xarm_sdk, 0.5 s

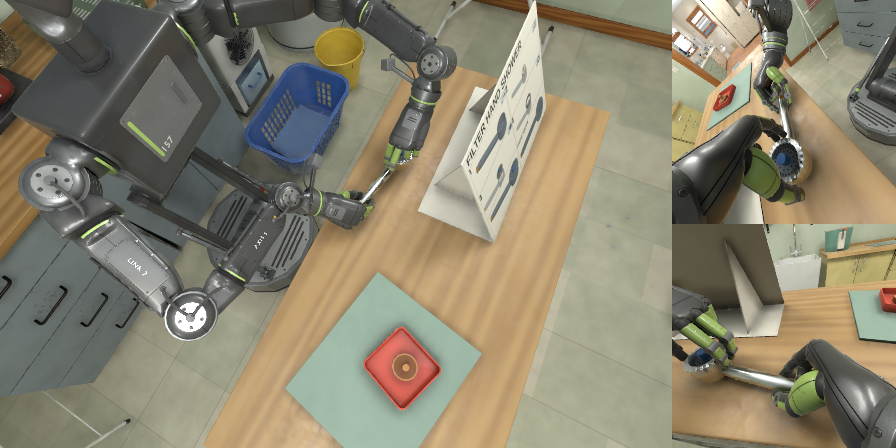R 506 63 14, 20 66 -72, 96 -28 0, 10, tips 15 28 124, 15 63 126, 7 44 66, -10 42 59, -21 41 53. L 546 204 47, 0 1 -100, 13 99 1, 80, tips 15 1 124, 23 -94 125, 6 -94 125, -10 -41 65, -22 -39 59. Base. Camera 630 -249 783, -21 27 -94, 92 38 -9
right.set_servo_cartesian([506.3, 63.3, 14.1, 179.9, -43.8, 73.7])
right.set_gripper_position(92)
right.move_thumb(14.8, 28.0, 124.1)
right.move_index(15.2, 62.8, 125.6)
right.move_middle(6.6, 44.1, 65.9)
right.move_ring(-9.8, 41.8, 58.8)
right.move_little(-21.5, 41.0, 52.9)
left.set_servo_cartesian([545.8, 203.7, 47.0, 179.4, 0.0, 172.7])
left.set_gripper_position(705)
left.move_thumb(14.9, 0.6, 124.5)
left.move_index(23.4, -93.9, 125.5)
left.move_middle(6.5, -94.1, 125.0)
left.move_ring(-9.9, -40.5, 65.0)
left.move_little(-21.6, -39.5, 58.7)
base.move(0.0, 0.0, 0.0)

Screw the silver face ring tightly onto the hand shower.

right.set_servo_cartesian([505.8, 63.7, 14.2, 179.9, -43.8, 73.8])
right.set_gripper_position(0)
right.move_thumb(14.4, 32.6, 123.0)
right.move_index(15.9, 56.8, 123.8)
right.move_middle(6.5, 44.2, 66.2)
right.move_ring(-9.9, 41.9, 58.4)
right.move_little(-21.1, 41.1, 52.5)
left.set_servo_cartesian([546.6, 201.7, 48.3, 180.0, 0.1, 220.8])
left.set_gripper_position(706)
left.move_thumb(14.8, 0.6, 124.4)
left.move_index(23.2, -94.8, 125.5)
left.move_middle(6.5, -94.5, 125.5)
left.move_ring(-9.9, -40.5, 66.2)
left.move_little(-21.4, -39.5, 58.9)
